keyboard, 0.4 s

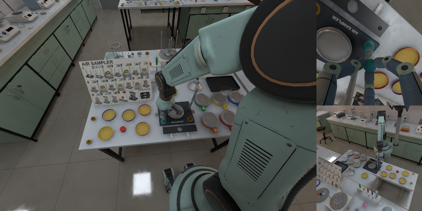R 34 547 321, 0 100 0, -98 0 -20, 15, tips 0 -14 145, 14 9 146, -13 8 146. Base. Head -12 56. Camera 679, 0 83 56, 100 0 0

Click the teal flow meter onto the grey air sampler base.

> a1 f7 w1 z12
